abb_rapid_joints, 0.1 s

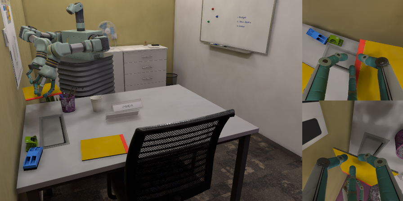R joints 105 -9 -105 73 99 -75 -17, 594 179 215, 51 18 -84, -55 82 -16, 30, tips 0 -23 147, 20 12 147, -19 11 146. L joints 101 45 -103 65 -102 68 -76, 707 369 213, 48 -12 -87, 17 -96 23, 30, tips 0 23 147, 20 -11 147, -20 -12 147. Torso joints 304. Base. Camera 1436 1456 625, -81 -47 -36, -50 86 0
T_ROB_R: MoveAbsJ [105.0,-9.3,-104.8,73.3,99.0,-75.0,-16.5], vmax, fine, tool0;
T_ROB_R: g_MoveTo 29.5;
T_ROB_R: Set_thumb [0.0,-22.7,146.7];
T_ROB_R: Set_index [20.1,11.7,146.9];
T_ROB_R: Set_middle [-19.4,11.0,146.3];
T_ROB_L: MoveAbsJ [101.0,45.4,-103.1,65.0,-102.3,68.5,-76.4], vmax, fine, tool0;
T_ROB_L: g_MoveTo 29.8;
T_ROB_L: Set_thumb [0.0,22.8,146.8];
T_ROB_L: Set_index [19.7,-11.5,146.5];
T_ROB_L: Set_middle [-19.5,-12.2,146.6];
Set_torso [304.0];
Set_base [0.0,0.0,0.0];

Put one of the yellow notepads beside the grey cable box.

T_ROB_R: MoveAbsJ [100.8,-9.7,-105.7,69.1,94.5,-71.9,-18.5], vmax, fine, tool0;
T_ROB_R: g_MoveTo 28.6;
T_ROB_R: Set_thumb [0.0,-22.9,146.0];
T_ROB_R: Set_index [-2.7,20.8,139.8];
T_ROB_R: Set_middle [-19.8,11.1,146.4];
T_ROB_L: MoveAbsJ [96.7,41.6,-101.9,59.5,-100.5,65.8,-77.0], vmax, fine, tool0;
T_ROB_L: g_MoveTo 39.2;
T_ROB_L: Set_thumb [0.0,23.0,146.8];
T_ROB_L: Set_index [19.9,-11.7,146.7];
T_ROB_L: Set_middle [-39.6,11.9,143.1];
